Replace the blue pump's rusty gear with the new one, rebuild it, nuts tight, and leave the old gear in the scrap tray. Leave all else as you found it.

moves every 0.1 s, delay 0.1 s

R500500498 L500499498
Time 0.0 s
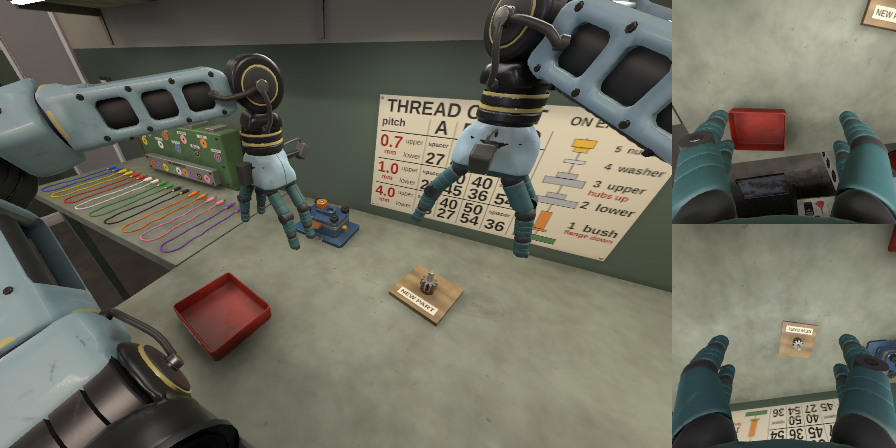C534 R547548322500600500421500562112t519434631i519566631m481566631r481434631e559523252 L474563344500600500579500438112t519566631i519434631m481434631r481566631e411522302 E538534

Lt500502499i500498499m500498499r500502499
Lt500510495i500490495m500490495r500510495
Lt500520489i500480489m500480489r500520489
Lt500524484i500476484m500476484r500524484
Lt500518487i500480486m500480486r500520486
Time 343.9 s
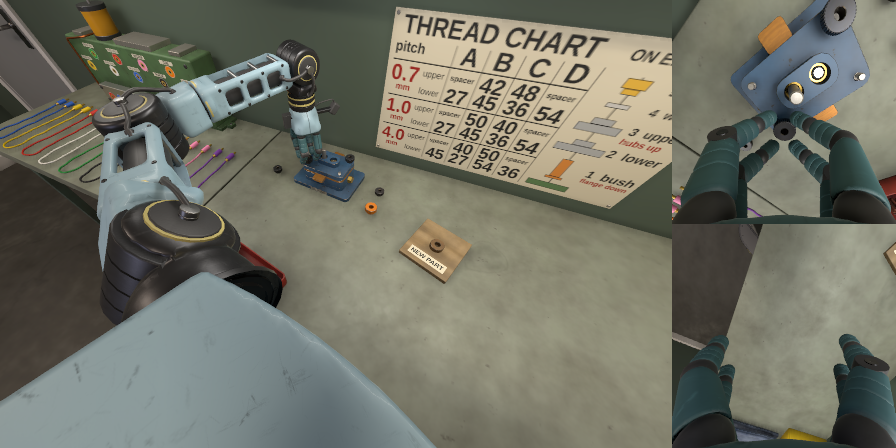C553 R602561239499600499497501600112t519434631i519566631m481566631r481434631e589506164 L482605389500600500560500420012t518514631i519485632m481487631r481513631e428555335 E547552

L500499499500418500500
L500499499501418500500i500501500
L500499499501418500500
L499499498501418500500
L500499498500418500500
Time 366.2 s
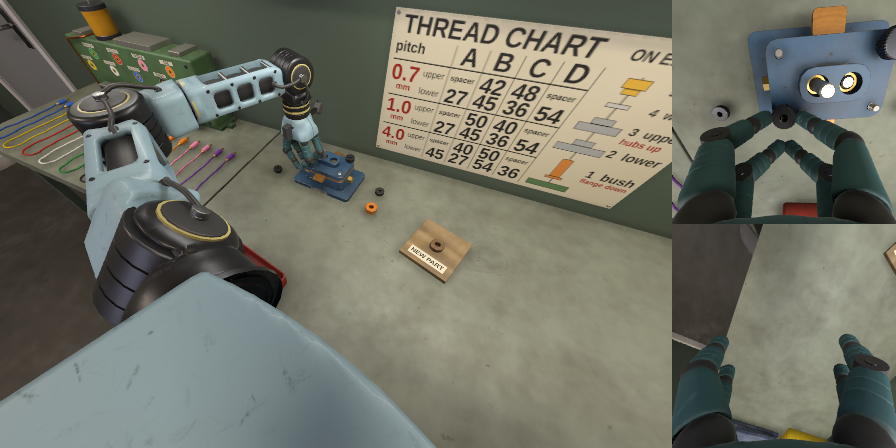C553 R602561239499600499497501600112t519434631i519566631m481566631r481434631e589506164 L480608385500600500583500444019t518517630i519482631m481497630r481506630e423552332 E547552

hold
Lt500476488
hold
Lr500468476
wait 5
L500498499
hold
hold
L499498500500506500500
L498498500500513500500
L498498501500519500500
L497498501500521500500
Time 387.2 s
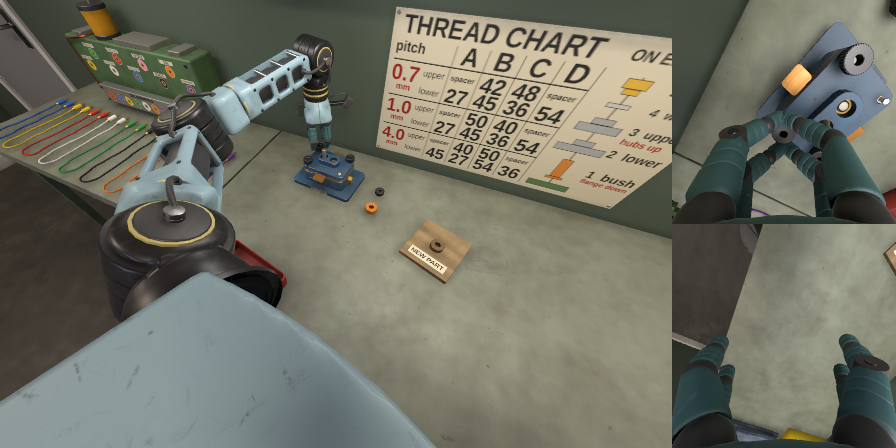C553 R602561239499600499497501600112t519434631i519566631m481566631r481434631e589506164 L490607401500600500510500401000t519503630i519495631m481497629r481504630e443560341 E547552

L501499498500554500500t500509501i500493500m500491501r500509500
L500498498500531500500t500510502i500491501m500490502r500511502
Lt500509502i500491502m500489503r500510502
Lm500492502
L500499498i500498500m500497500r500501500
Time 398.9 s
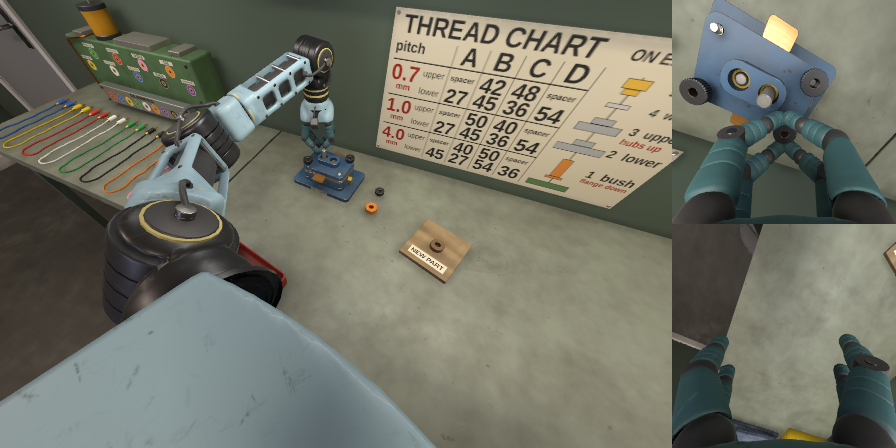C553 R602561239499600499497501600112t519434631i519566631m481566631r481434631e589506164 L490607401500600500403500526000t519506630i519494630m481495630r481506631e444564341 E547552

L500499499501581501500
L500499499501582501500
L500499499501582500500
L500499499500582500500
L500499499500582500500
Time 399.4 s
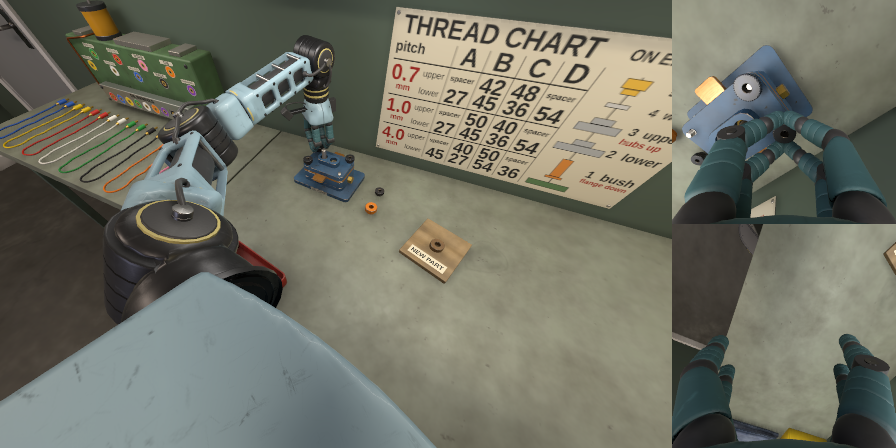C553 R602561239499600499497501600112t519434631i519566631m481566631r481434631e589506164 L490607401500600500480500598000t519505630i519494630m481495630r481506631e443563341 E547552

L501499499500582500500
L501499499500582500500
L501499499500582500500
L501499499501582500500
L501499499501582500500
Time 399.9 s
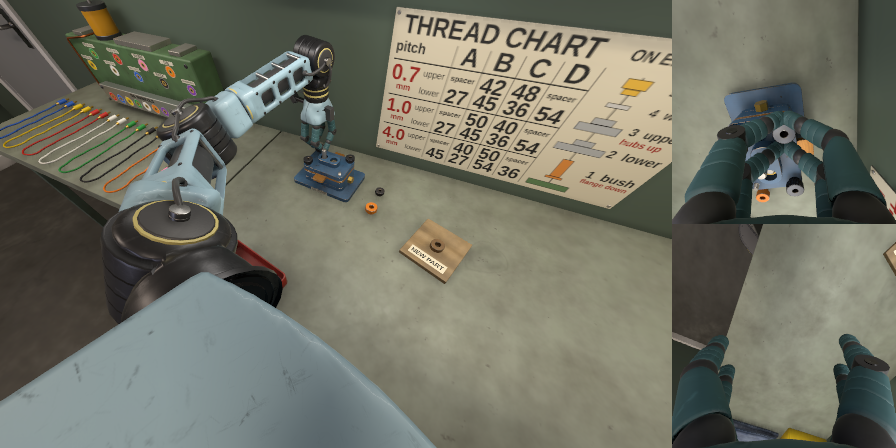C553 R602561239499600499497501600112t519434631i519566631m481566631r481434631e589506164 L490607401500600500571500570000t519503629i519496630m481497629r481504630e444562341 E547552

L500499499501582500500t499493497i500514493m500512494r500487493
L500499499500582500500
L500499499500581500500
L501499499500581500500
L501499499500582500500
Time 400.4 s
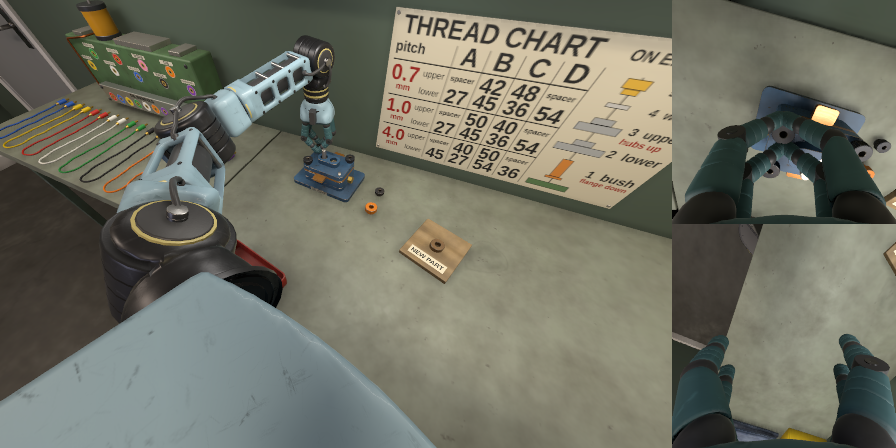C553 R602561239499600499497501600112t519434631i519566631m481566631r481434631e589506164 L490607401500600500591500457000t519503629i519495630m481497629r481503630e443561341 E547552

L501499499500582500500
L501499499500582500500
L501499499500582500500
L501499499500582500500t500497498i500508496m500507496r500492496
L501499499500578500500t500504500i500499499m500498499r500502499
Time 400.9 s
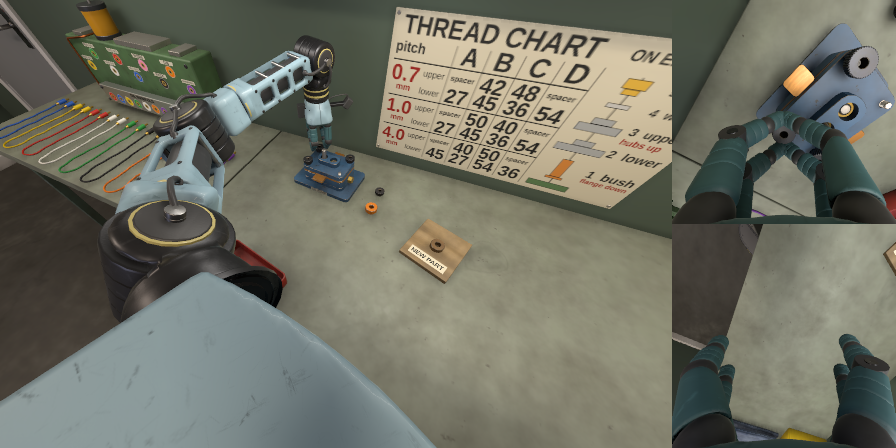C553 R602561239499600499497501600112t519434631i519566631m481566631r481434631e589506164 L490607401500600500513500401000t519503629i519496630m481497629r481504630e443561341 E547552

L501499499500557500500t500509502i500492501m500491502r500508501
L501499498500533500500t500510502i500490501m500489502r500510501
Lt500509502i500490502m500489503r500509502
L500499498500505500500i500495501m500494501r500507501
Li500499501m500498501r500505501
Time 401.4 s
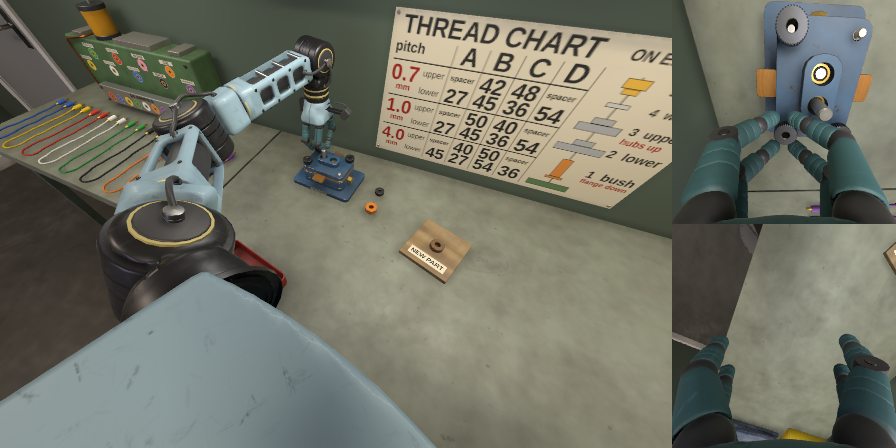C553 R602561239499600499497501600112t519434631i519566631m481566631r481434631e589506164 L490607401500600500453500411008t519511630i519486631m481486631r481514631e443560341 E547552

Lt500505502m500501500r500501500
Lt500506502i500501500r500498500
L500499497500496500500
L500497497500475500500
L500494497500451500500t500506502
L500494497500432500500
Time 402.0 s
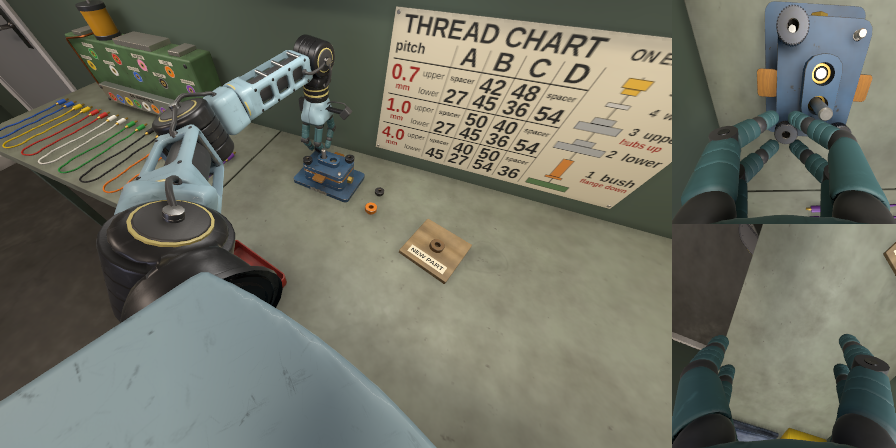C553 R602561239499600499497501600112t519434631i519566631m481566631r481434631e589506164 L490607401500600500464500407010t518513631i519487631m481487631r481514631e443560341 E547552

L501496497500422500500t500504501
L501498498501419500500
L500499499501418500500t500498499
L499499499500418500500t500496499
L499499499500418500500t500496499
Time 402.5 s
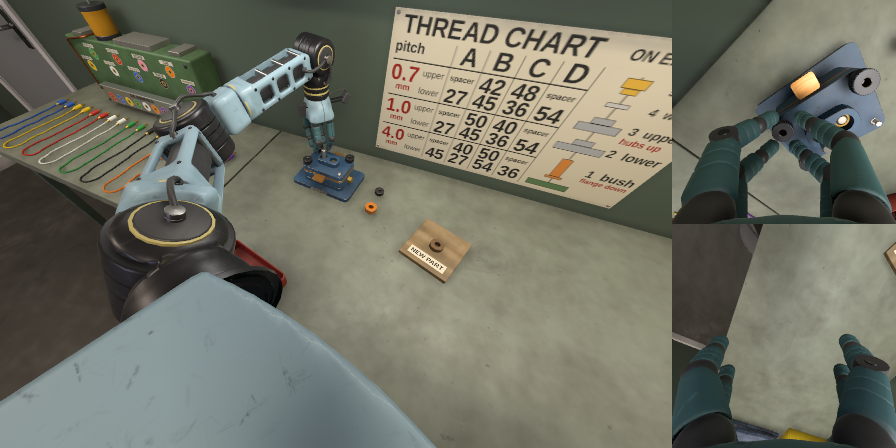C553 R602561239499600499497501600112t519434631i519566631m481566631r481434631e589506164 L490606401500600500553500415014t518517632i519487631m481487631r481514631e443561341 E547552

L499499498500418500500
L500499498500418500500
L500499498501418500500
L500499499501418500500
L500499499501418500500
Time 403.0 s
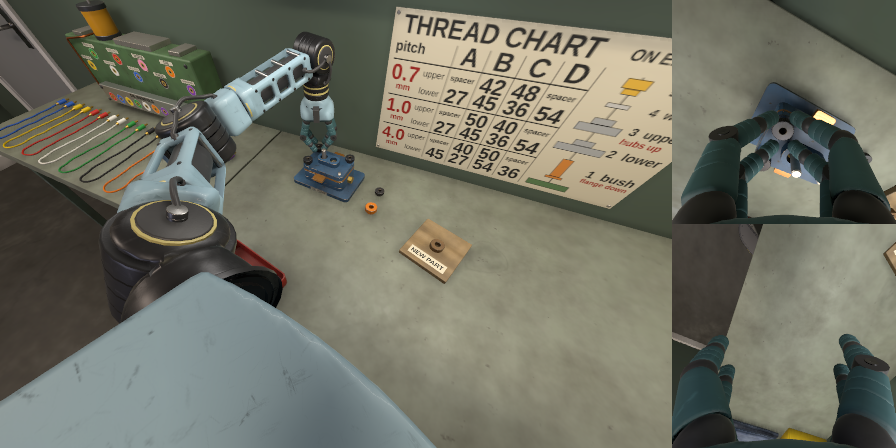C553 R602561239499600499497501600112t519434631i519566631m481566631r481434631e589506164 L490606401500600500598500521010t518513631i519487631m481487631r481513631e443562341 E547552

L500499499500418499500
L500499499500418499500
L500499498500419499500
L503499497500419500500m500503499
L502499498500418500500
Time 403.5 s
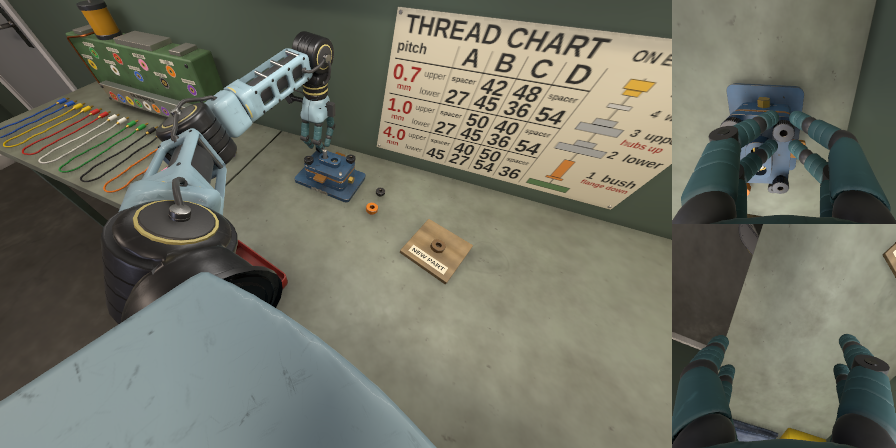C553 R602561239499600499497501600112t519434631i519566631m481566631r481434631e590506164 L490606401501600500535499594010t518513631i519487631m481486632r481513631e444562341 E547552

L500499499500418500500
L499500499500418500500
L499500499500418500500
L500499499500418499500
L500500498500418499500
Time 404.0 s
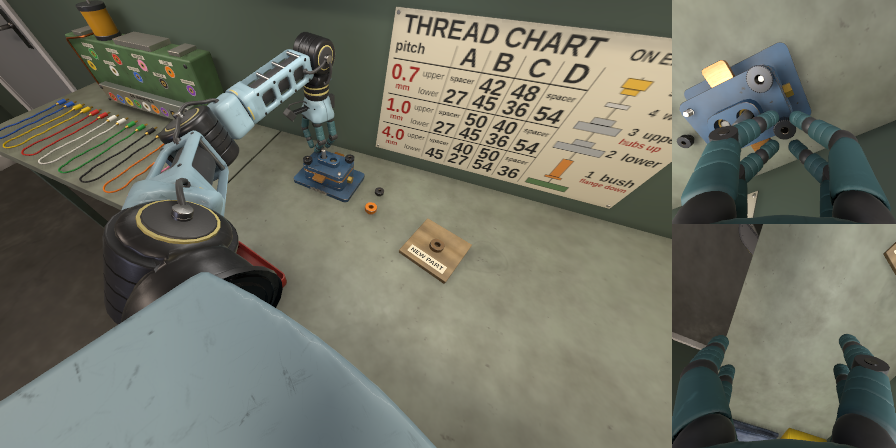C553 R602561239499600499497501600112t519434631i519566631m481566631r481434631e589506164 L490606401500600500424500565010t518513631i519487631m481487631r481513631e444564341 E547552

L500500498500418499500
L500502498500418500500
L500503499500422500500t500495500i500504501m500505500r500495500
L499503499500443500500
L499502499500467500500t500495500i500505500m500505500r500495500
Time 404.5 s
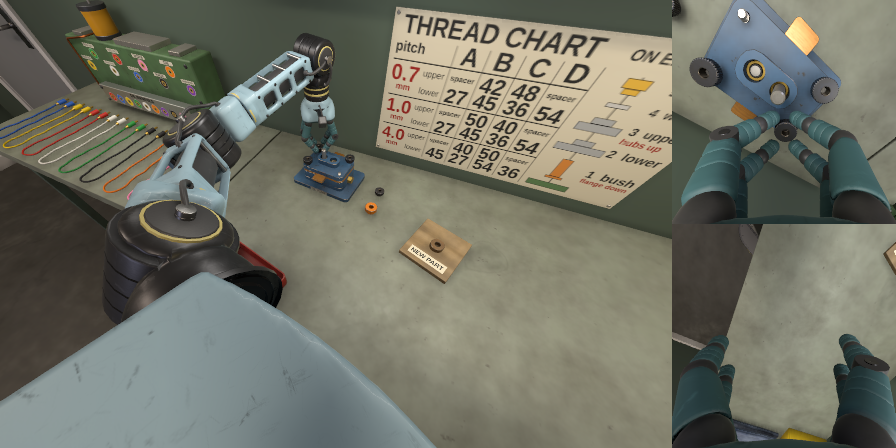C553 R602561239499600499497501600112t519434631i519566631m481566631r481434631e589506164 L490607401500600500407500463005t518511631i519489631m481489631r481511631e445565341 E547552

L500501498t500494500i500505500m500505500r500494500
Lt500497499i500504499m500503499r500497499
Lt500494497i500510496m500509496r500491496
Lt500489495i500517492m500516492r500484492
Lt500488495i500518491m500517492r500483492
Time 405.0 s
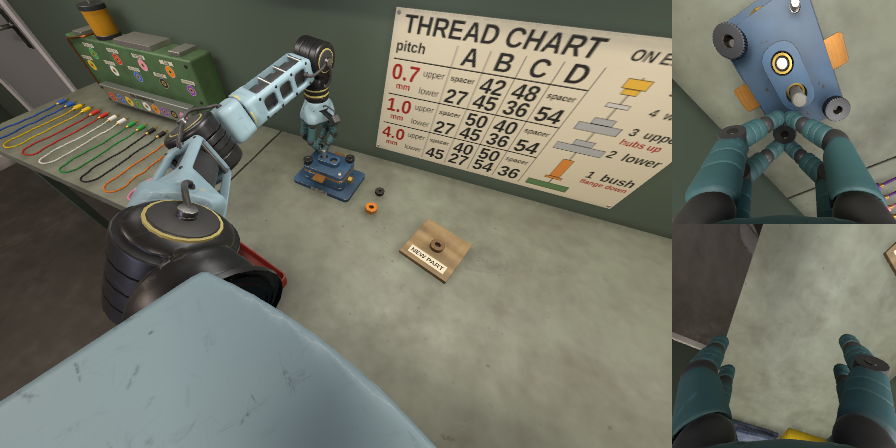C553 R602561239499600499497501600112t519434631i519566631m481566631r481434631e589506164 L490607401500600500416500446000t519506631i519495631m481495630r481506631e445566341 E547552

Lt500489495m500516492r500483492
L500499498500504500500
L500499498500525500500
L500499498500549500500
L500499498500568500500
L500499498500577500500
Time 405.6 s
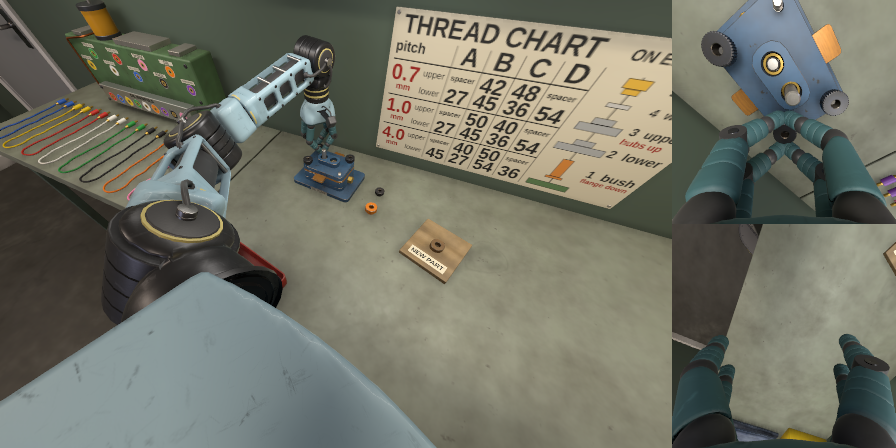C553 R602561239499600499497501600112t519434631i519566631m481566631r481434631e589506164 L490607401500600500404500473000t519506631i519495631m481497630r481504631e444565341 E547552

L500499499500580500500
L500499499500581500500
L500499499500582500500
L500499499501582500500
L500499499501582500500
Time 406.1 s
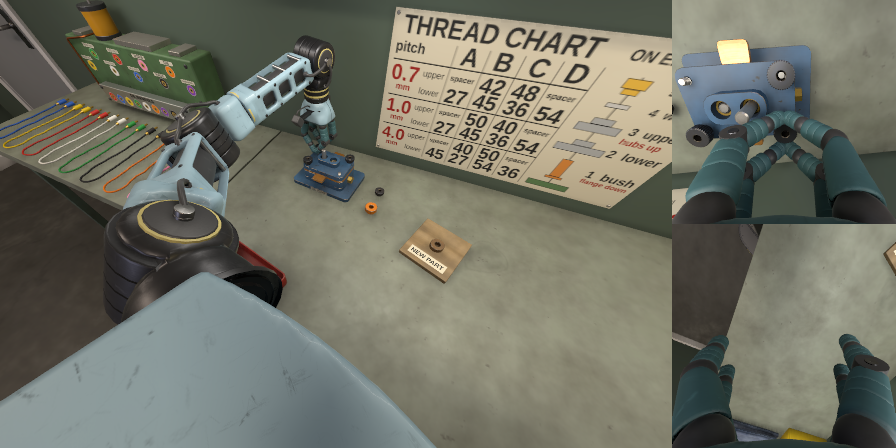C553 R602561239499600499497501600112t519434631i519566631m481566631r481434631e589506164 L490607401500600500423500564000t519506631i519495631m481497630r481505631e444564341 E547552

L500499499501582500500
L500499499500582500500
L501499499500582500500
L501498500500582500500
L501498499501582500500
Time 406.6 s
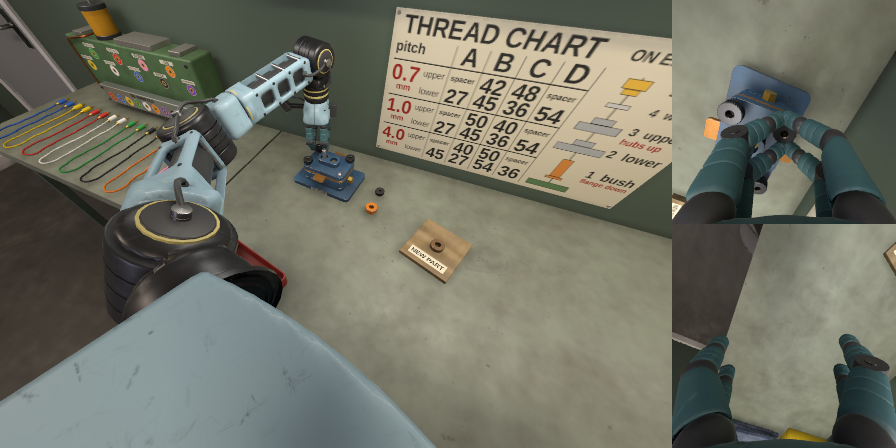C553 R602561239499600499497501600112t519434631i519566631m481566631r481434631e589506164 L490607401500600500534500594000t519504630i519496631m481498629r481505631e443562341 E547552

L501498499501582500500
L501499499501582500500
L501499499500582500500
L501498499500582500500
L501498499500582500500
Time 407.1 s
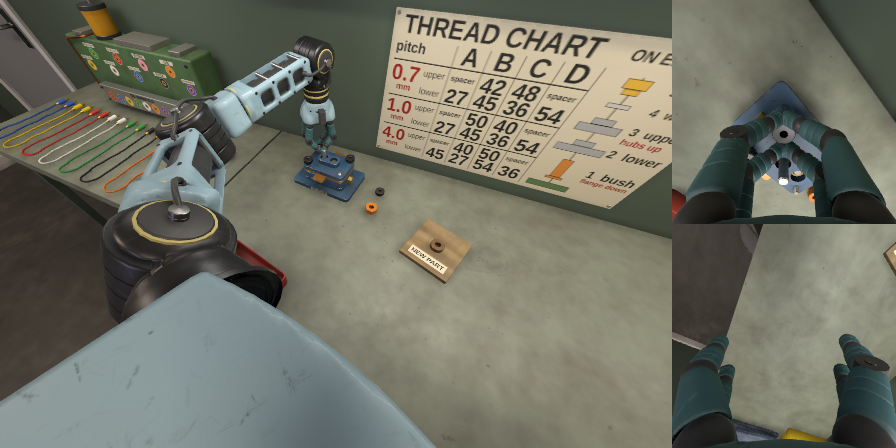C553 R602561239499600499497501600112t519434631i519566631m481566631r481434631e589506164 L490607401500600500599500511000t519503630i519495631m481497630r481504631e443562341 E547552

L501498499501582500500
L501499499501582500500
L501499499500582500500
L501499499500582500500
L501498499500582500500
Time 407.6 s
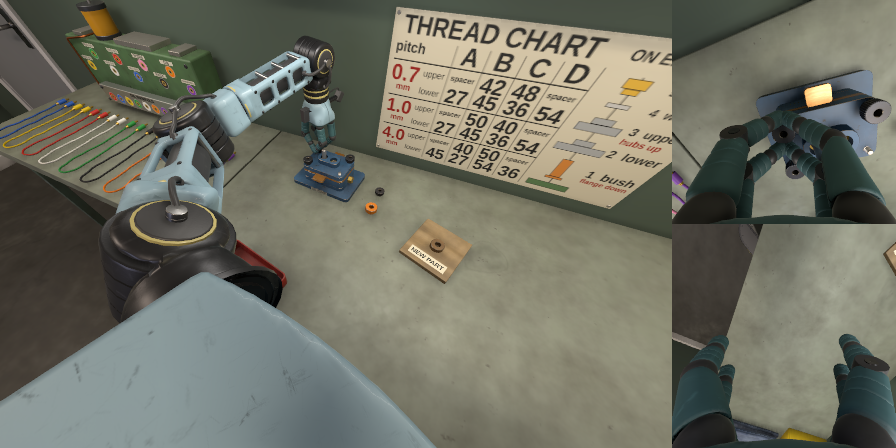C553 R602561239499600499497501600112t519434631i519566631m481566631r481434631e589506164 L490607401500600500554500416000t519503630i519495631m481497630r481505631e443561341 E547552

L501498499500582500500t500496498i500511494m500507496r500491495
L501498499500578500500t500504500i500501497m500497499r500501498
L501498499500557500500t499509501i500493499m500490501r500507500
L501498498500533500500t499509501i500491500m500489502r500509500
L501498498t499508501i500491501m500488502r500509501
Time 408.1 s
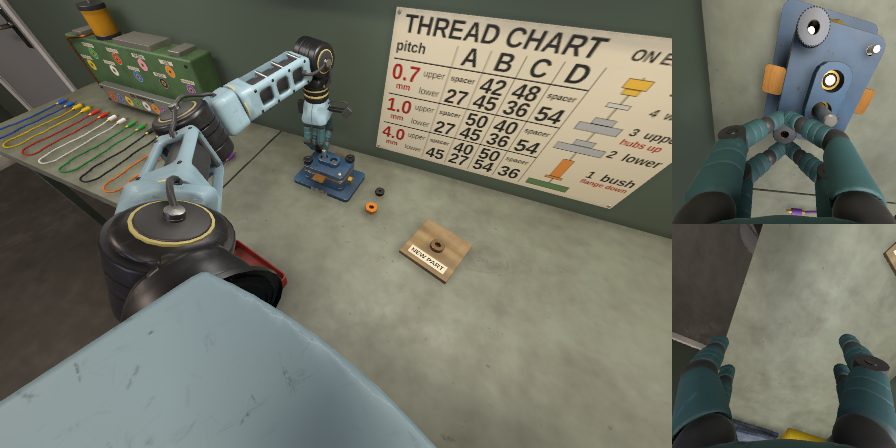C553 R602561239499600499497501600112t519434631i519566631m481566631r481434631e589506164 L490608401500600500464500407000t519507630i519494630m481496629r481507630e443560341 E547552

L500499498500505500500t500504501i500496501m500494502
Lm500499501r500502501
Lt500504502m500501500r500499500
hold
L499499498500496500500t500505502
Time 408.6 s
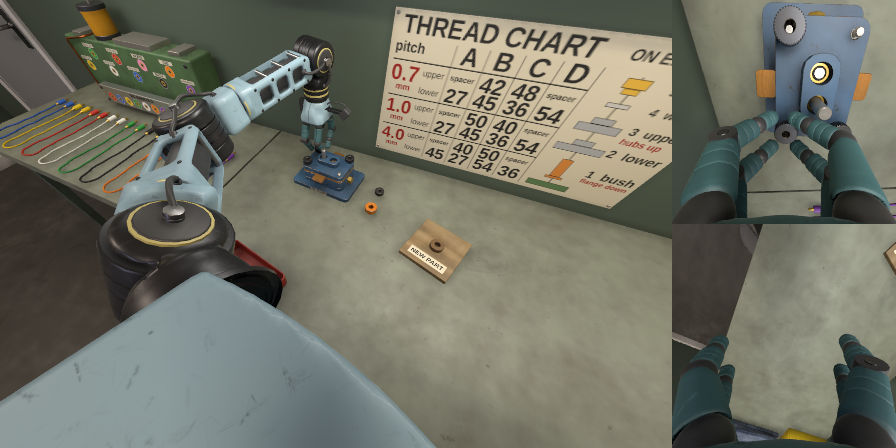C553 R602561239499600499497501600112t519434631i519566631m481566631r481434631e589506164 L490607401500600500453500412009t518511630i519486631m481486631r481514631e443560341 E547552

L500497498500476500500
L500494498500454500500t501505502
L500494498500435500500t501505501
L500496498500427500500
L500498498500423500500t500501500
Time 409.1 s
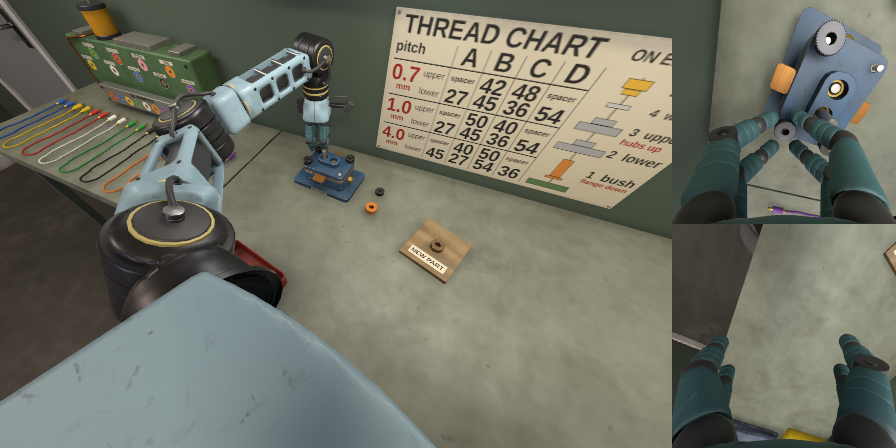C553 R602561239499600499497501600112t519434631i519566631m481566631r481434631e589506164 L490606401500600500508500400014t519517632i519486631m481487631r481514631e443560341 E547552

L500499498500423500500t500497499
L500499499500423500500
L500499499500423500500t500497499
L500499499500422500500
L500499498500422500500
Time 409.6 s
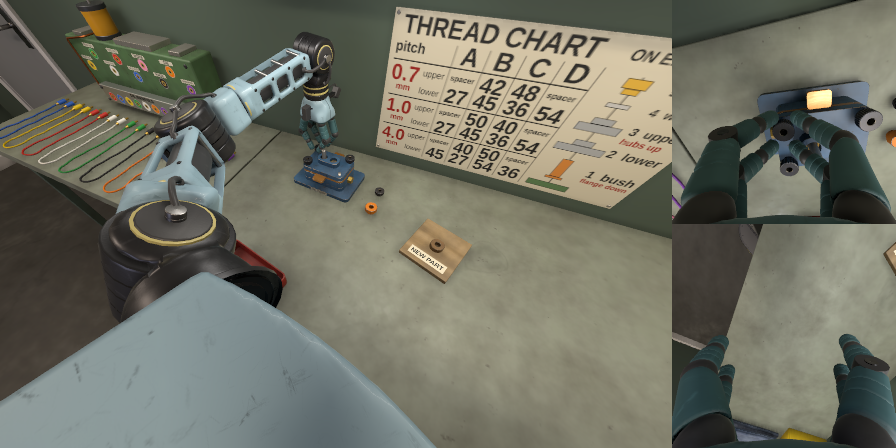C553 R602561239499600499497501600112t519434631i519566631m481566631r481434631e589506164 L490606401500600500585500448011t519514631i519486631m481487631r481513631e443561341 E547552

L499499498500422500500
L499499498500423500500
L499499499500423500500
L500499499500423500500
L500499499500423500500
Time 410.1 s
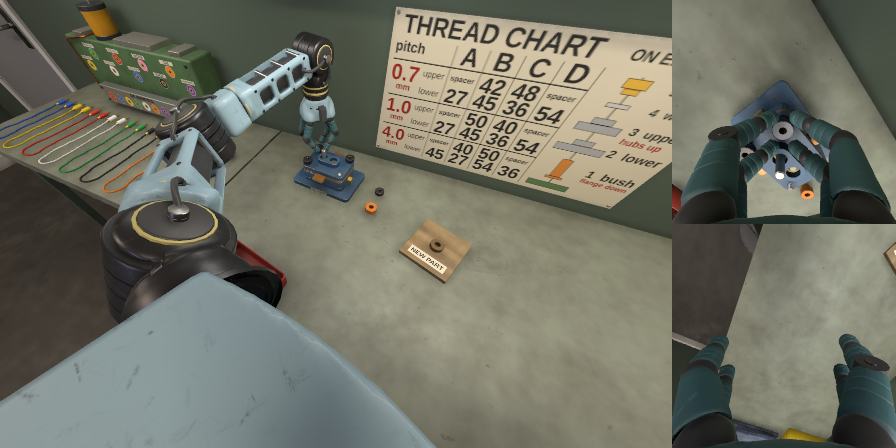C553 R602561239499600499497501600112t519434631i519566631m481566631r481434631e589506164 L490606401500600500582500557011t519513631i519486631m481487631r481513631e443562341 E547552

L500499499500422500500
L500499498500422500500
L502500498500422500500
L501500498500423500500
L500501499500423500500
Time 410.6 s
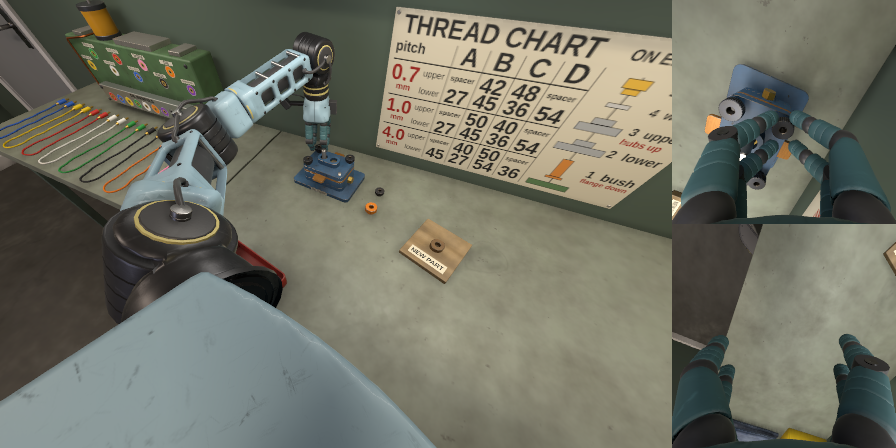C553 R602561239499600499497501600112t519434631i519566631m481566631r481434631e589506164 L490606402500600501491500600011t519513631i519486631m481486631r481513631e443563341 E547552

L499502498500423500500
L499503499500426500500t500495500i500505500m500505500r500496500
L500502499500446500500
L500502499500468500500t500495500i500505500m500505500r500495500
Li500500499m500505500r500495500
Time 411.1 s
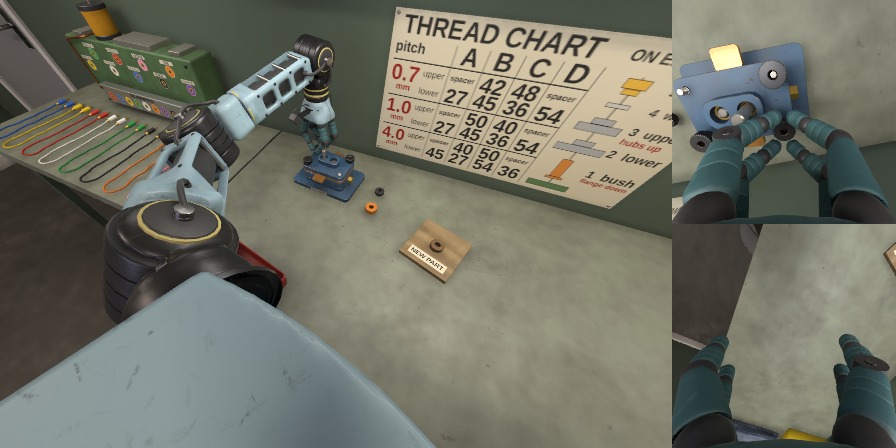C553 R602561239499600499497501600112t519434631i519566631m481566631r481434631e589506164 L490607402500600500418500558002t519509631i519491631m481491631r481509631e444564341 E547552

Lt499500500i500499500m500505500r500495500
Lt500498499i500503499m500502499r500498499
Lt500494497i500509497m500507496r500493496
Lt500490496i500515494m500513493r500488493
Lt500489495i500516492m500514492r500486492
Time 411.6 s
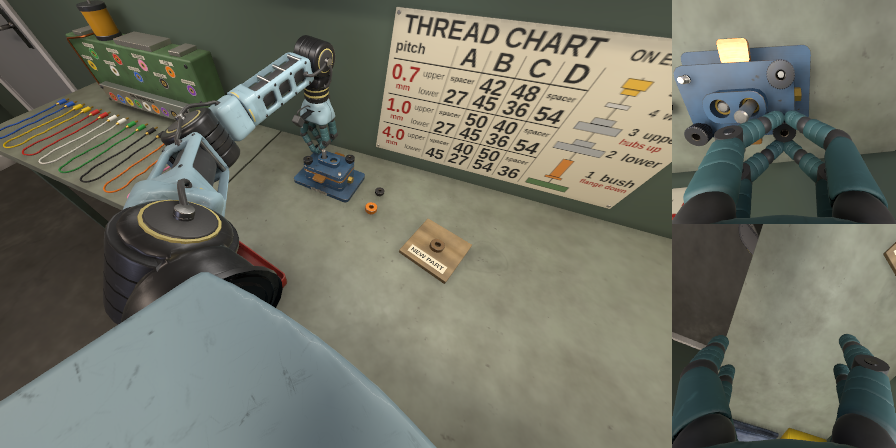C553 R602561239499600499497501600112t519434631i519566631m481566631r481434631e589506164 L490607401500600500416500554000t519507630i519493630m481494630r481506630e444564341 E547552

L500499499500504499500m500514493
L500499500500524499500i500514493
L500499500500546500500
L499499500500565500500t499492496
L500499500501574500500
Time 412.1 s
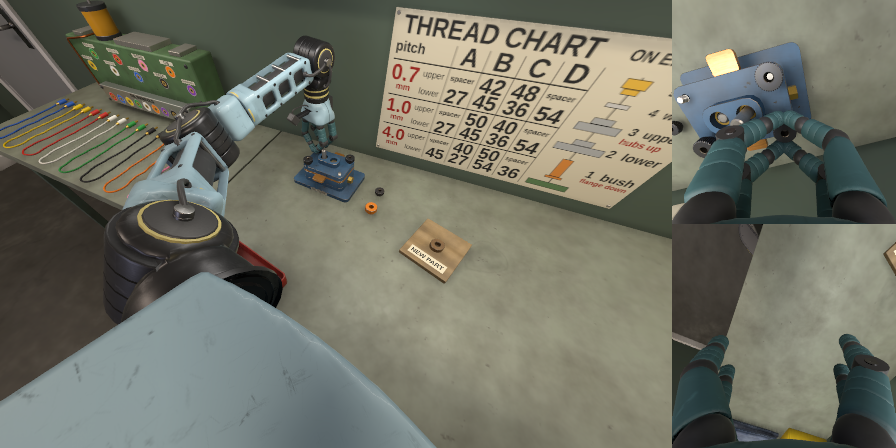C553 R602561239499600499497501600112t519434631i519566631m481566631r481434631e589506164 L490607401500600500441500581000t519505630i519494630m481495630r481506630e444564341 E547552

L500499500501577500500
L500499500501578500500
L500499500501578500500
L501499500500578500500
L501499500500578500500
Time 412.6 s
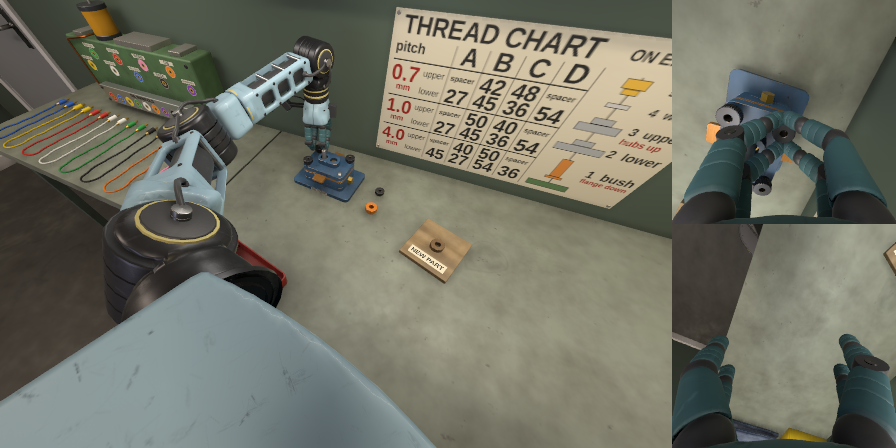C553 R602561239499600499497501600112t519434631i519566631m481566631r481434631e589506164 L490607402500600500530500595000t519505629i519494630m481495630r481506630e443563341 E547552

L500499499500578500500
L500498499501579500500
L500498499501579500500
L500498499501578500500
L500499500500577500500
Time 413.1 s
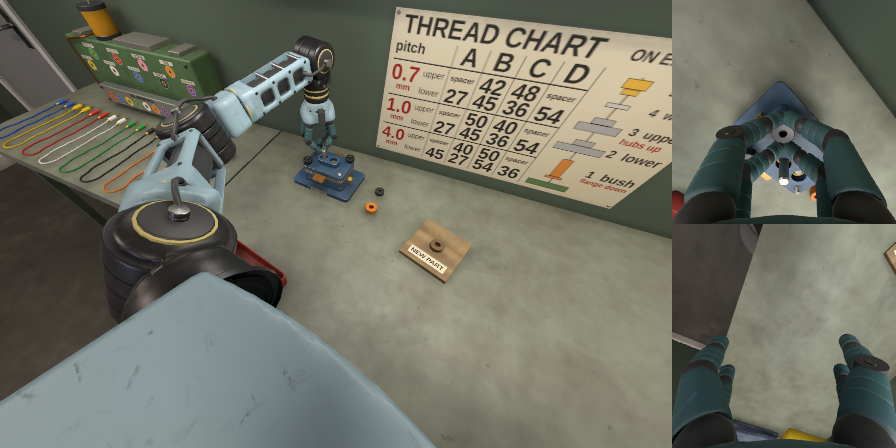C553 R602561239499600499497501600112t519434631i519566631m481566631r481434631e589506164 L490607401500600500600500510000t519505630i519494630m481495630r481506630e443562341 E547552

L500499500500577500500
L500499500500578500500
L500498500500578500500
L500499500500578500500
L500499500500577500500
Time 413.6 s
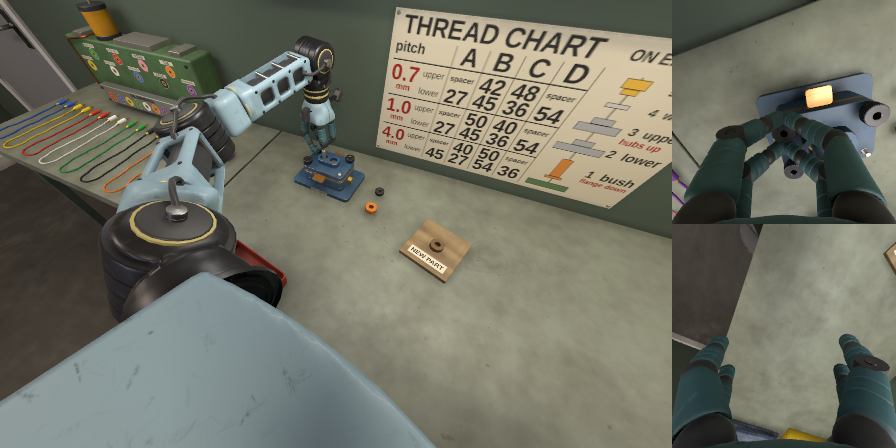C553 R602561239499600499497501600112t519434631i519566631m481566631r481434631e589506164 L490607401500600500558500419000t519505630i519494630m481495630r481506630e443561341 E547552

L500499500500577499500r500486493
L501499500500578499500t500496498i500509496m500508496r500491496
L501499500500574499500t500503500i500500499m500499499r500500499
L501499499501555500500t500507502i500494501m500491502r500507502
Lt500507501i500493501m500491502r500506501
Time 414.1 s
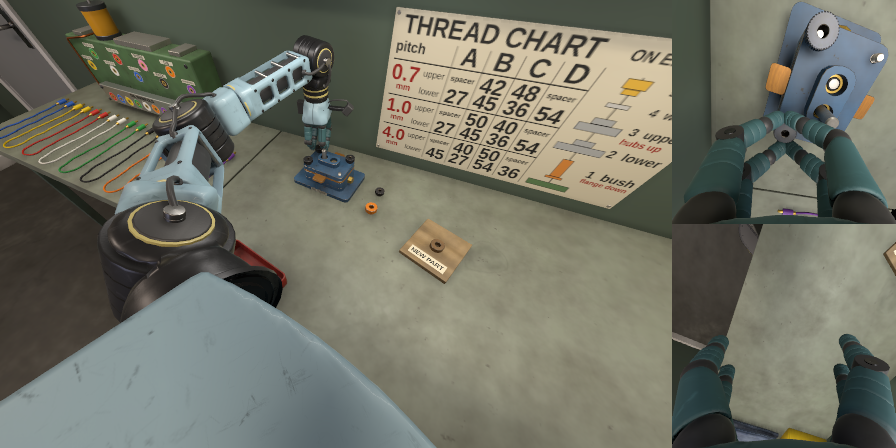C553 R602561239499600499497501600112t519434631i519566631m481566631r481434631e589506164 L490607402501600500463500407000t519508630i519492630m481494629r481509630e443560341 E547552

Lm500491502r500505501
L500499498500504500500m500495501
L499499498t500503501m500498500r500502500
hold
Lt500504502
L500498498r500499500
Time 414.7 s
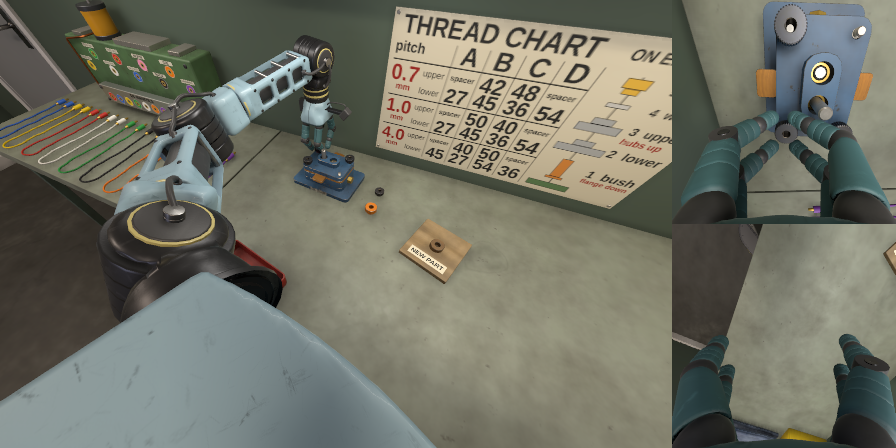C553 R602561239499600499497501600112t519434631i519566631m481566631r481434631e589506164 L490607402501600500453500412008t519511631i519487631m481487631r481514631e442560341 E547552

L500496498
L500493498t499504501
L500491498t499504501
L499488498500498500500t500510501i500495500m500495500r500506500
L500482498500488500500t500517500i500489500m500489500r500512500
L500475499500475500500t500513499
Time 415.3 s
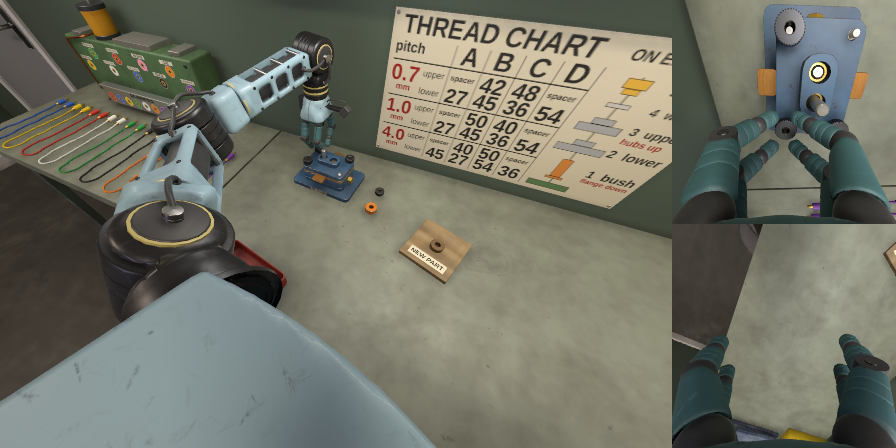C553 R602561239499600499497501600112t519434631i519566631m481566631r481434631e589506164 L490605402500600500454500411018t518519632i519485631m481485631r481516631e443559341 E547552

L500467499500457500500t500504499r500507500
L499462499500443500500t500498500
L499463499500434500500
L499467500500430500500
L499473500500428500500
